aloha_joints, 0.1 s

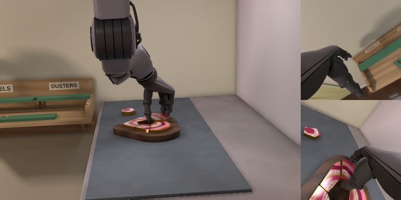R joints -21 1 94 -33 -49 61, 328 -344 49, 0 0 -100, 72 -70 0, 63, tips 15 7 125, 24 85 125, 5 84 125, -12 42 57, -28 39 52. L joints 22 23 87 23 -73 -1, 592 425 264, 0 0 -100, -100 0 0, 96, tips 15 12 123, 26 -105 124, 5 -106 125, -16 -106 122, -40 -102 103. Torso joints 741. Camera -958 -253 404, 97 -5 -23, -6 -100 -4
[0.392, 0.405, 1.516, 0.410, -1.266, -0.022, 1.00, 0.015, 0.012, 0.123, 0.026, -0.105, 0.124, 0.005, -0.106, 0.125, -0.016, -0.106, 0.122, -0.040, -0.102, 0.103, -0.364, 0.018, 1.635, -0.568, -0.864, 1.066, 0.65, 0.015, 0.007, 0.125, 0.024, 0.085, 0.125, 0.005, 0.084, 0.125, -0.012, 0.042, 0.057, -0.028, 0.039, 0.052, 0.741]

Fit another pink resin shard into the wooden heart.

[0.392, 0.405, 1.516, 0.410, -1.266, -0.022, 1.00, 0.015, 0.012, 0.123, 0.026, -0.105, 0.124, 0.005, -0.106, 0.125, -0.016, -0.106, 0.122, -0.040, -0.102, 0.103, -0.362, 0.019, 1.621, -0.573, -0.854, 1.074, 0.50, 0.016, 0.014, 0.125, 0.024, 0.080, 0.125, 0.005, 0.080, 0.125, -0.011, 0.041, 0.058, -0.027, 0.039, 0.053, 0.741]
